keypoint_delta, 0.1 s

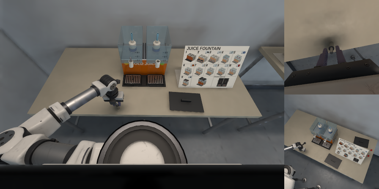R -164 656 338, 0 100 1, 100 0 -2, 26. Base. Head 0 58. Camera 724, 0 85 53, 100 0 0

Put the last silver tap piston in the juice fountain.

R500500500524500500476500500 B500500500 E500500
